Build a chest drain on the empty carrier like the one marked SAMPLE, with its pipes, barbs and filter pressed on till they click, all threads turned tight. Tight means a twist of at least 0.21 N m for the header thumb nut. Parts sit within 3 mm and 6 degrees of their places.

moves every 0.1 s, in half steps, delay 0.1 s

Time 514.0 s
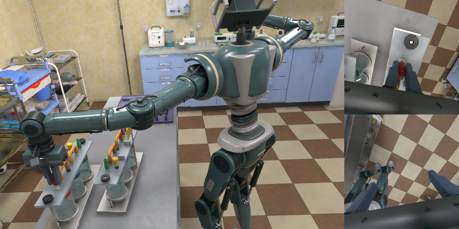C528 R603606626499600500577501564110e671570599 L400644403501600500400501499015e472594423

L500510500
L500512498
L500512500
L500510500
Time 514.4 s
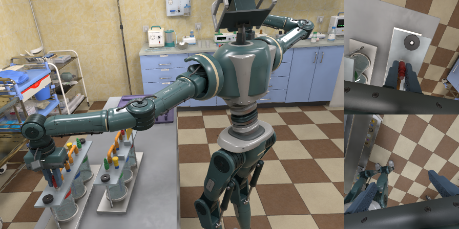C528 R603606626499600500577501564110e671570599 L400647403501600500400501499015e472594423

L500506500
hold
hold
L500514500
L500522500
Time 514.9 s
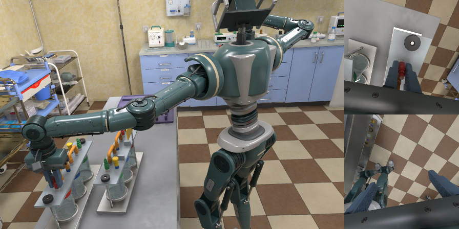C528 R603606626499600500577501564110e671570599 L400647404501600500400501499015e472594423

L500528500
L500536498
hold
L500532498
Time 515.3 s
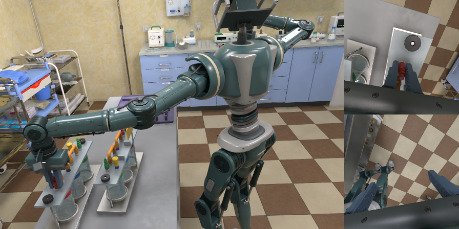C528 R604606626499600499577501564110e671570599 L400648404500600499400500499016e472594423

L500518498
L500508498
L500504498e500510500
Le500506500
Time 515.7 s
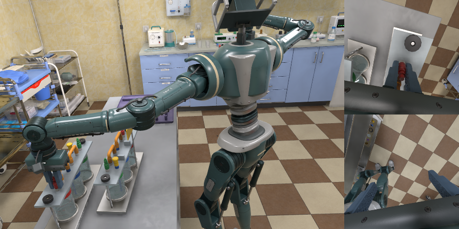C528 R603606626499600499577501564110e671570599 L400648404501600500400501499015e472595423

hold
hold
L500502500
L500498500
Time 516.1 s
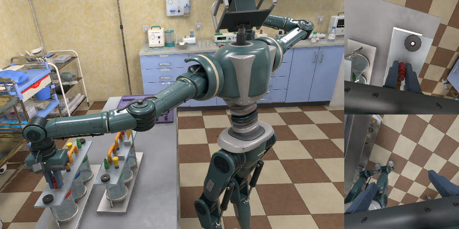C528 R603606626499600499577501564110e671570599 L400648404501600500400501499015e472595423

hold
hold
hold
L500498498500500500535
hold
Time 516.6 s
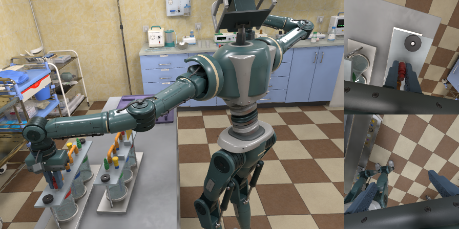C528 R603606626499600500577501564110e671570599 L400648404501600500400501499015e472595423

hold
hold
hold
hold
